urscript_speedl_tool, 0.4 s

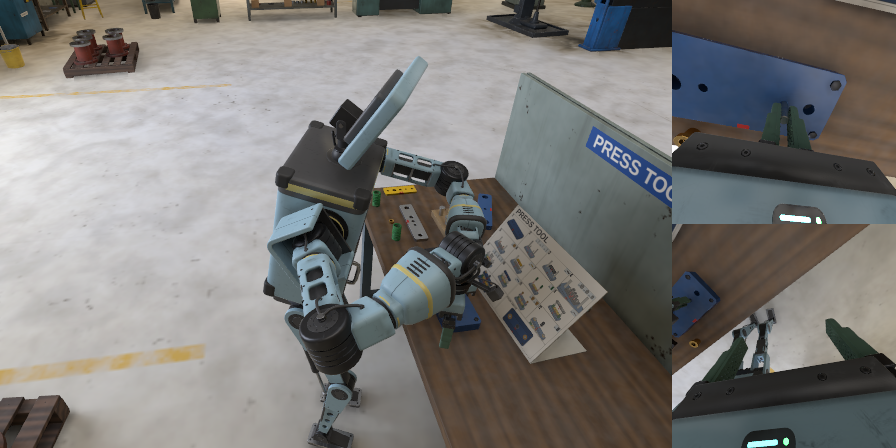R 249 769 653, 0 100 0, -23 1 -97, 110. L 387 1026 961, 0 100 0, 16 0 -99, 11. Base. Camera 1087, 0 60 80, 100 0 0

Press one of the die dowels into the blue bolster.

speedl(in_tool([0.000, 0.000, 0.000, 0.00, 0.00, 0.00]), a=5) # right
rq_move(0) # right
speedl(in_tool([0.000, 0.000, 0.024, 0.00, 0.00, 0.00]), a=5) # left
rq_move(255) # left
set_base([0.000, 0.000, 0.000])
